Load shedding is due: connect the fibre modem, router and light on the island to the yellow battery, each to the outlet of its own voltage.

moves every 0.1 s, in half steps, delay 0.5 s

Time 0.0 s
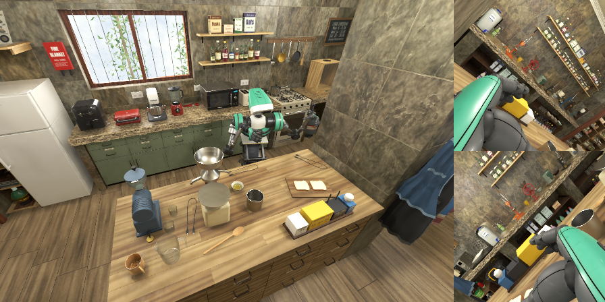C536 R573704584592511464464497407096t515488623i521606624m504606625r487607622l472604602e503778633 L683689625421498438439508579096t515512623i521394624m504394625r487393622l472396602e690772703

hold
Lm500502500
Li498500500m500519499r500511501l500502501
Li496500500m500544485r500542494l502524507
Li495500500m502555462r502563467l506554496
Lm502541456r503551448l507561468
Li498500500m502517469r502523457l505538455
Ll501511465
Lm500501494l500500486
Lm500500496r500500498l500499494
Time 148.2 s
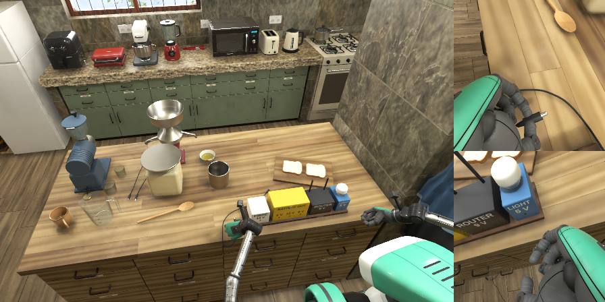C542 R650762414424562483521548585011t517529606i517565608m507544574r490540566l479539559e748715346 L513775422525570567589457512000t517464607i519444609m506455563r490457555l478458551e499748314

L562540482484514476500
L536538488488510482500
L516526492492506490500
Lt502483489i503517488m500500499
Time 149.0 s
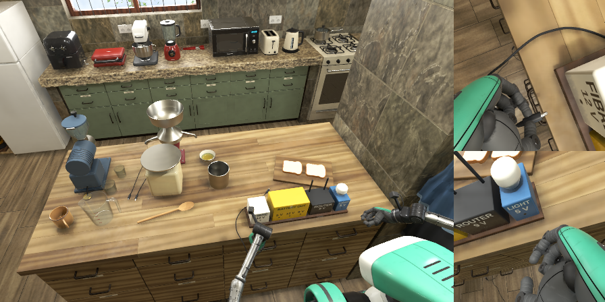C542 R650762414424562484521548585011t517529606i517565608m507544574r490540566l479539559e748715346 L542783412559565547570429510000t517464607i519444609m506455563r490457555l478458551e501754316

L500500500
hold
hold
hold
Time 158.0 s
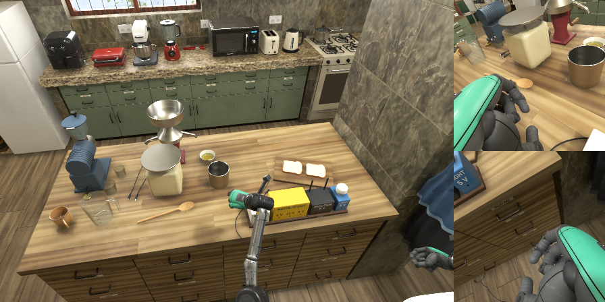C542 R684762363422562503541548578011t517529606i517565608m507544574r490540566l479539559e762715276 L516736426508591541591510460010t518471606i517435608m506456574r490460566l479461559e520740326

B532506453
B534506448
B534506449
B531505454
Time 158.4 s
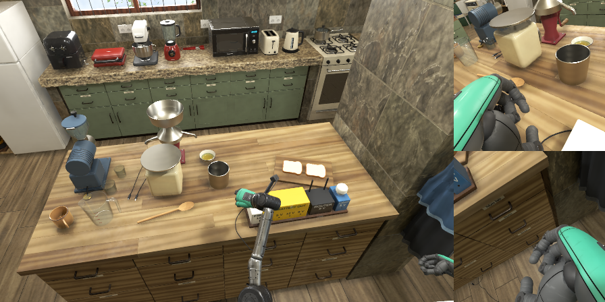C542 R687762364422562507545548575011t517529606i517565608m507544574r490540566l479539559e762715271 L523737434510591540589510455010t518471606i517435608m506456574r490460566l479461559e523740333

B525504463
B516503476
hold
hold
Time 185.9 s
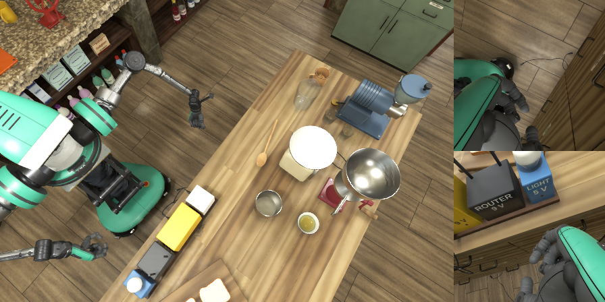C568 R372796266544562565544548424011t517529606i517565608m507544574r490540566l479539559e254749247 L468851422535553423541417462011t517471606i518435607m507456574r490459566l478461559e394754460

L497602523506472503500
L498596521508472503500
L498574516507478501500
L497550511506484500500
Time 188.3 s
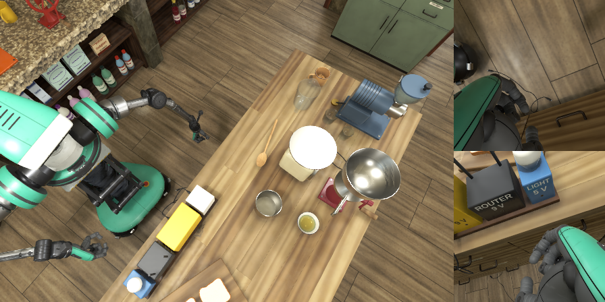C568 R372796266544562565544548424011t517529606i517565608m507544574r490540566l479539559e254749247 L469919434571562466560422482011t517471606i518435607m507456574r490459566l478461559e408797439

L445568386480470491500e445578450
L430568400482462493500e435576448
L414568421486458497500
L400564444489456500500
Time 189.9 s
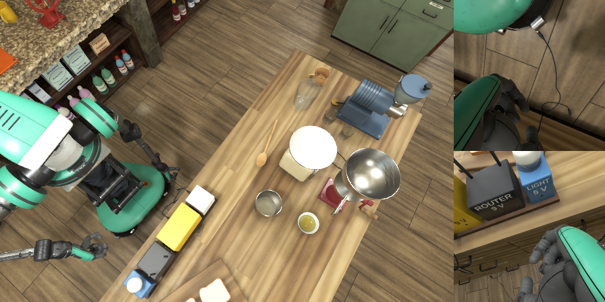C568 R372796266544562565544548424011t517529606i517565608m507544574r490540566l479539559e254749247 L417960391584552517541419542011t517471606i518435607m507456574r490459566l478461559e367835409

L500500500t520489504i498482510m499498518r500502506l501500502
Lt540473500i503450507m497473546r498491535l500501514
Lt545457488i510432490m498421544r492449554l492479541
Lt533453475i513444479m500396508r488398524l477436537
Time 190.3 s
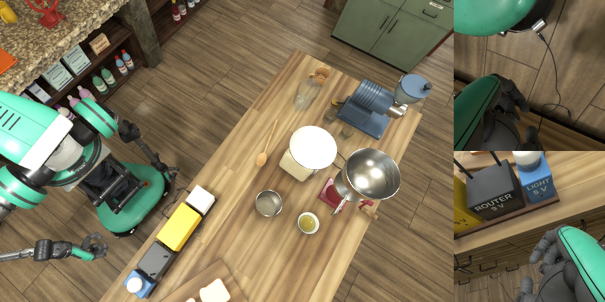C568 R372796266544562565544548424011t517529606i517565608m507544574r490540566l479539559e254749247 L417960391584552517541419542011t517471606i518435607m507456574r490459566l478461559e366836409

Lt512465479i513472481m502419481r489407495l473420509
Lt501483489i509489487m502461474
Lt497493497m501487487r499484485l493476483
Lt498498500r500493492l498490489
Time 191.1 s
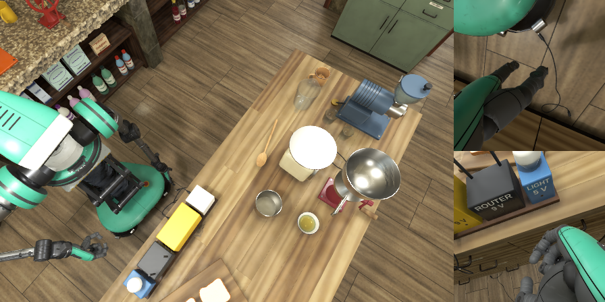C568 R372796266544562565544548424011t517529606i517565608m507544574r490540566l479539559e254749247 L417960391584552517541419542050t570414587i534355594m506344599r477356597l452381587e366836409

R500518500e501518499 L499518501e486520497
R501530499e501536496 L497530503e483532500
R501540499501500501500e501556493 L499538501e484542498
R501550499e503566492 L497548503501500501500e487548487
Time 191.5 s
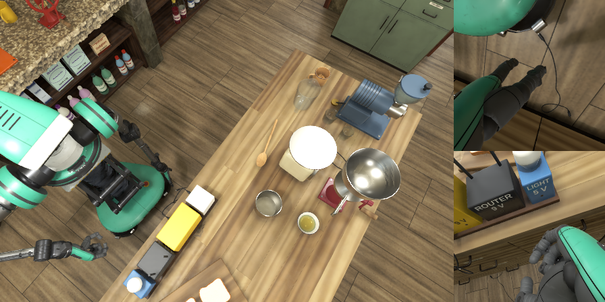C568 R372796266544562565544548424011t517529606i517565608m507544574r490540566l479539559e254749247 L417961392584552517541419542049t569412587i534354593m506343598r477352594l451376582e366836409

R503556500e501570493 L499556504e490552467
R500550500e501574493 L499552501e492550480
R500546500e500584492 L496548501e492548494
R500540500e503590492 L500540500e493546510
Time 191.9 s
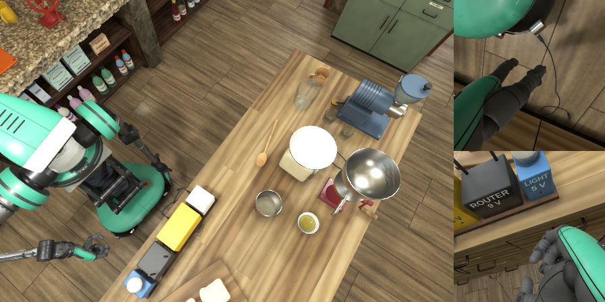C568 R372804266544562565543549424011t517529606i517565608m507544574r490540566l479539559e254756247 L416968392583552517542420542049t569412587i534354593m506343598r477352594l451376582e363842408

R501542501e506592492 L500542500e491546506
R501544501501500501500e507600493 L500542503e491546506
R500542500e510604493 L499542501e491546508
R500544500e510604493 L499542501e493546510
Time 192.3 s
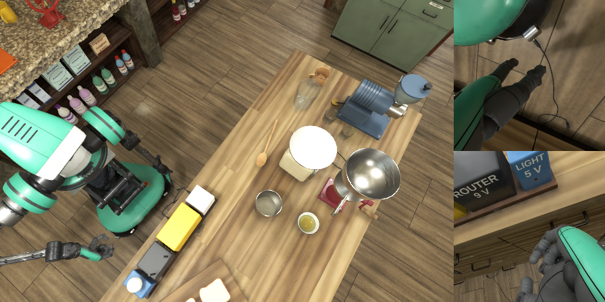C568 R372814266544562565543549424011t517529606i517565608m507544574r490540566l479539559e254772245 L415977392583553517542420542049t569412587i534354593m506343598r477352594l451376582e362852404

R501556499501500501500e511590494 L500544500e496548507
R507568496504500504500e514574492 L500544500e494548506
R509572494506500506500e514562489 L500540500e496546513
R509574494504500507500e514556489 L500540500e496544513
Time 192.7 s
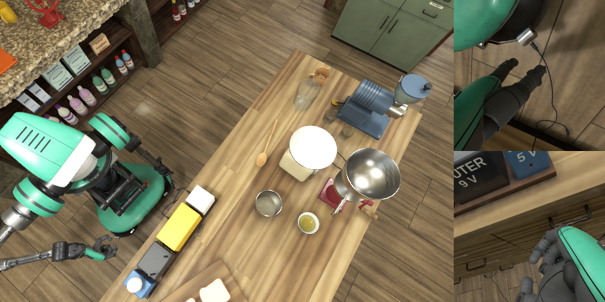C568 R372823265543562565543549424011t517529606i517565608m507544574r490540566l479539559e256793243 L415987393583553517543420542049t569412587i534354593m506343598r477352594l451376582e360862405

R507576496504498507500e514554489 L500540500500500500500e496544510
R509582494506498509500e516552487 L503542500e496546504
R509586492508500509500e516554487 L503542500e496546504
R507584493507500507500e514556489 L501540499e496544507
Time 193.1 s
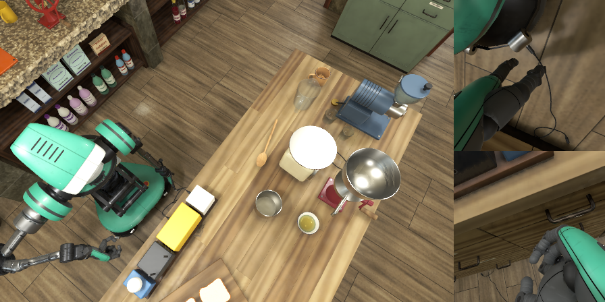C568 R373838265542562567541553426011t517529606i517565608m507544574r490540566l479539559e258810241 L415997393583553517542420542049t569412587i534354593m506343598r477352594l451376582e359872407

R506580494506500509500e514556489 L501536499e494544508
R506580497506500509500e516556487 L503536497e493544504
R507574496504500507500e514558489 L504534499e493542507
R504560496506500506500e513566490 L506526497500500497500e494538517
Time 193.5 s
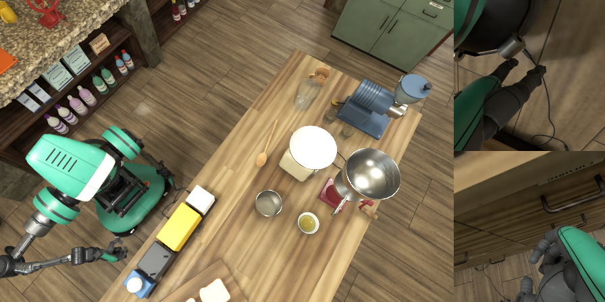C568 R375854264538561570539558428011t517529606i517565608m507544574r490540566l479539559e262821239 L415999393583553518543420542049t569412587i534354593m506343598r477352594l451376582e359881408

R501538499e509550494 L506516497e494526514
R500516500501500501500e503520497 L506504494499500499500
R499502501e500498500
Re500494500
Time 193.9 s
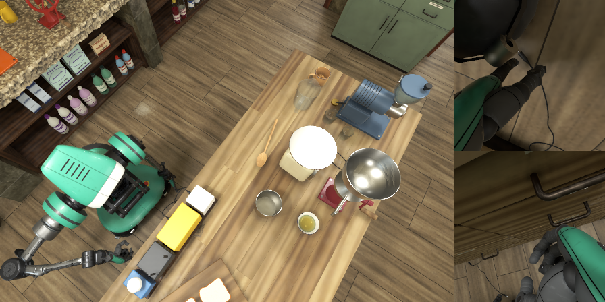C568 R376872263534560572535563431011t517529606i517565608m507544574r490540566l479539559e265833236 L416999392583553518543420542049t569412587i534354593m506343598r477352594l451376582e358890410

hold
hold
L499506501500498500500
L499512501499498501500
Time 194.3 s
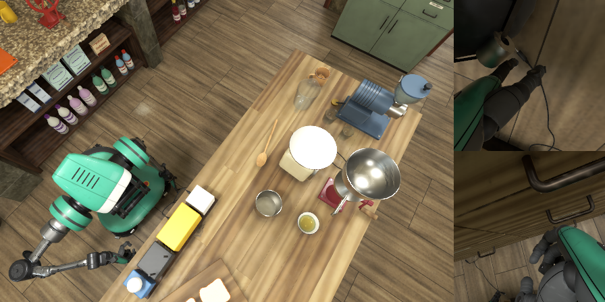C568 R376875262534560573534564432011t517529606i517565608m507544574r490540566l479539559e266840235 L417999391584552517542419542049t569412587i534354593m506343598r477352594l451376582e358893413

L500518500499498504500
L500524503500496506500e531508495
L503526503500496506500e534510492
L501524504499496507500
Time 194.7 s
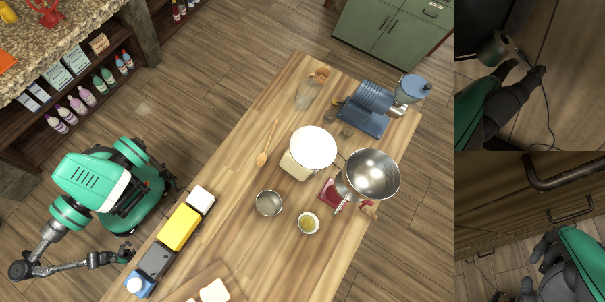C568 R376875263534560573534564432011t517529606i517565608m507544574r490540566l479539559e266839235 L417999392583552518541420543049t569412587i534354593m506343598r477352594l451376582e357894412

L500524503500494508500
L501524501501494507500
L501526501500496506500
L500526503499496507500
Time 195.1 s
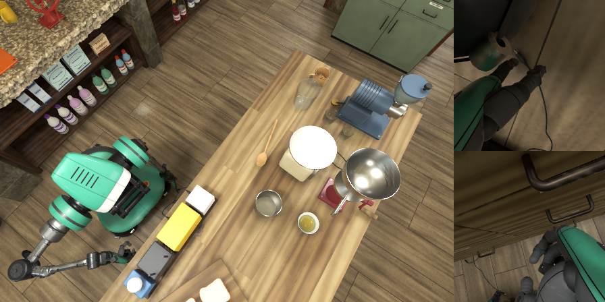C568 R376875263534560573534564432011t517529606i517565608m507544574r490540566l479539559e266839235 L417999392581555519543421544049t569412587i534354593m506343598r477352594l451376582e362896410

L501524504499496507500
L503524503499496507500
L501518501500496506500
L501512501
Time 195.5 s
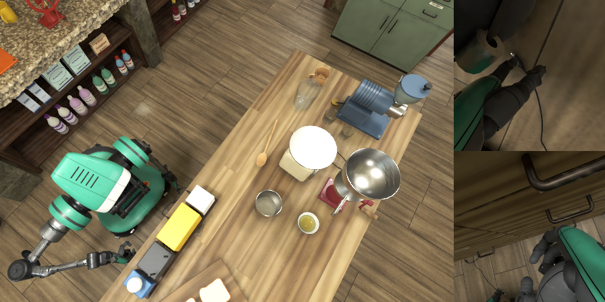C568 R376875263534560573534564432011t517529606i517565608m507544574r490540566l479539559e266839235 L417999393578559522545423546049t569412587i534354593m506343598r477352594l451376582e367898407

hold
hold
hold
hold
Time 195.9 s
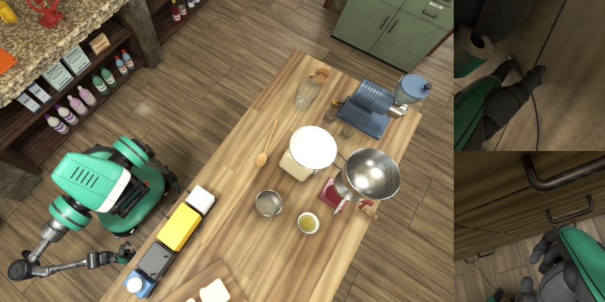C568 R376875263534560573534564432011t517529606i517565608m507544574r490540566l479539559e266839235 L418999393575562524547425547049t569412587i534354593m506343598r477352594l451376582e372900402

L500504503499500501500
L500508503497500500500
L503510503496500499500
L499510501494500500500
L499508501
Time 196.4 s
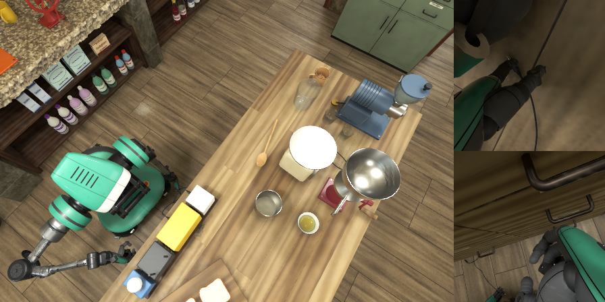C568 R376875263533560573534564432011t517529606i517565608m507544574r490540566l479539559e266839235 L418999393574562525547425547049t569412587i534354593m506343598r477352594l451376582e373901401

L499506501
L500504500
hold
L500502500
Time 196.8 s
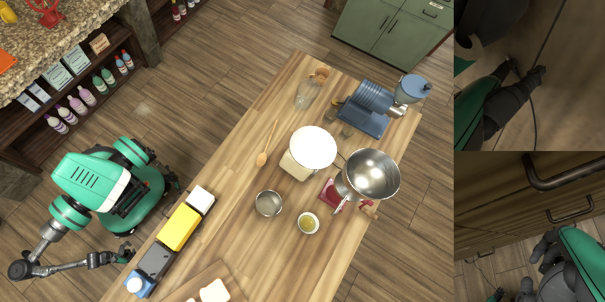C568 R376875263533560573534565432011t517529606i517565608m507544574r490540566l479539559e266839235 L418999394575562523547426549049t569412587i534354593m506343598r477352594l451376582e374902397

L500504500
L500504500
hold
hold
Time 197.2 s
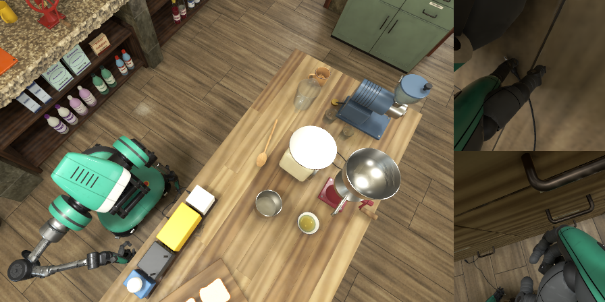C568 R376875263533560573534565432011t517529606i517565608m507544574r490540566l479539559e266839235 L418999394574563522547427550049t569412587i534354593m506343598r477352594l451376582e375902395

hold
hold
L500498500
L497498500499502496500
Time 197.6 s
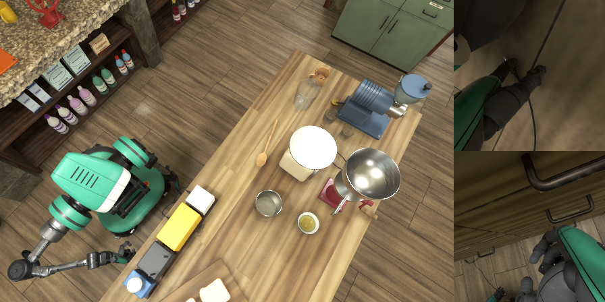C568 R376875263533560573534565432011t517529606i517565608m507544574r490540566l479539559e266839235 L418999394574563522547427550049t569412587i534354593m506343598r477352594l451376582e376903392

L494500500
L489500497499500496500
L493500499499500496500
L494500500
L503500500501500501500m501499498
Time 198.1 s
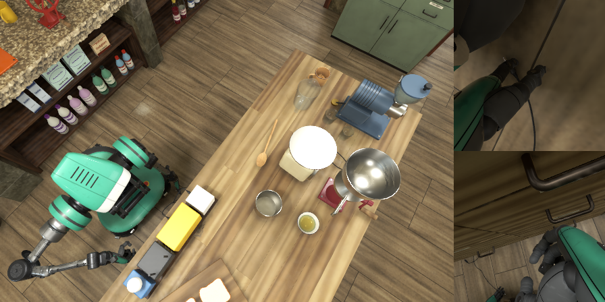C568 R376875263533560573534565432011t517529606i517565608m507544574r490540566l479539559e266839235 L418999394574563522547427550049t569412587i534354593m506343598r477352594l451376582e376903392

hold
hold
Lm501497496
Lm501497495
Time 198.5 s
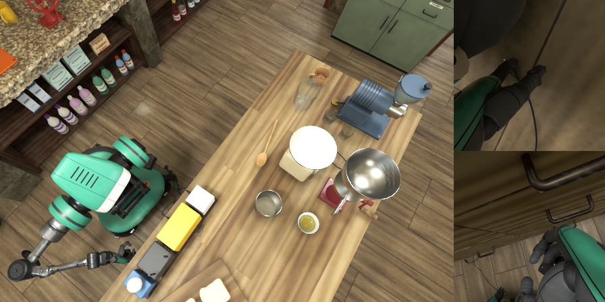C568 R376875263534559573534564432011t517529606i517565608m507544574r490540566l479539559e266839235 L416999394576561521545427551048t569412587i534354593m505344599r477352594l451376582e376903390

hold
Li493502504m498499498
Lm497496493
Li494502503m497495493
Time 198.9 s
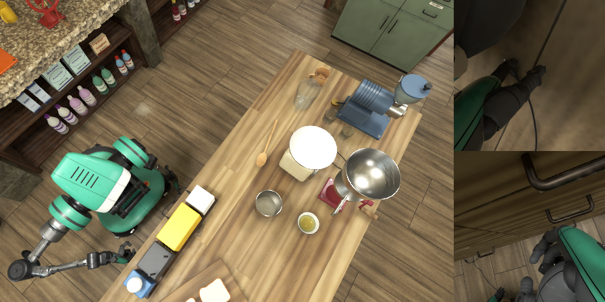C568 R376875263534559573534565432011t517529606i517565608m507544574r490540566l479539559e266839235 L417999394576562521546427551049t569412587i534354593m505343598r477352594l451376582e376903390

Lm498495493
L500498500m500498498
Lm502503504
Lm502504506
hold
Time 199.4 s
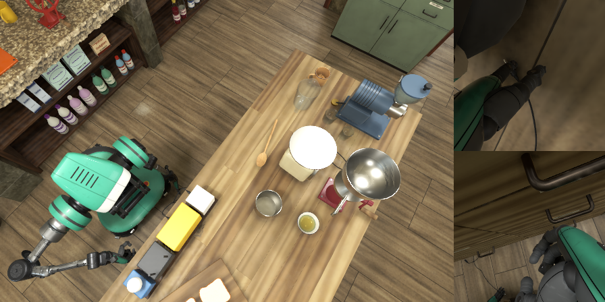C568 R376875263533560573534565432011t517529606i517565608m507544574r490540566l479539559e266839235 L416999394576562521546427551048t569412587i528356596m503343598r477352594l451376582e376903390

hold
Lm501498497
Lm501496494
Lm501496493
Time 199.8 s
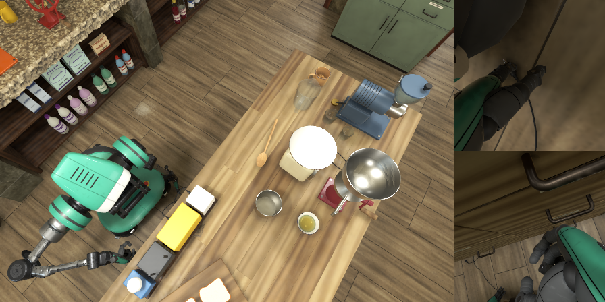C568 R376875263533560573534565432011t517529606i517565608m507544574r490540566l479539559e266839235 L416999394576562521545426550047t569412587i527356597m504344599r477352594l451376582e375903391

Lm500497495
Lm500499499
Lm499500500
L496500499m500501501
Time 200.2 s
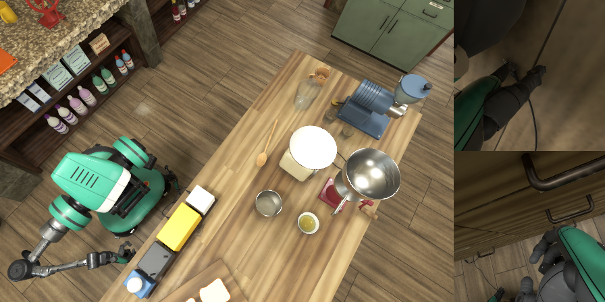C568 R376875263533560573534565432011t517529606i517565608m507544574r490540566l479539559e266839235 L416999394576562521545427550047t569412587i527356597m504344599r477352594l451376582e375903391

L492502497497500503500m500503503
L492502497m500504505
L496500499m501506506
Lm502506506
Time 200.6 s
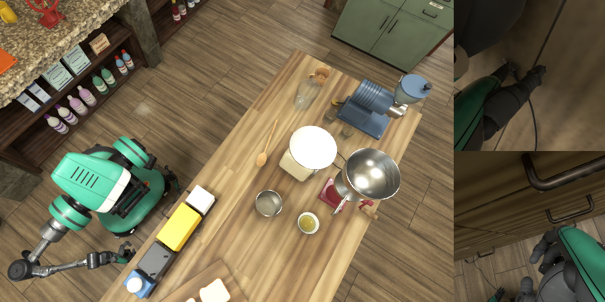C568 R376875263533560573534565432011t517529606i517565608m507544574r490540566l479539559e266839235 L416999394576562522545426550048t569412587i527356597m505343597r477352594l451376582e375903391

L501498499m503505505
Lm504503503
Li499504505m503509508
Li498506507m502514512
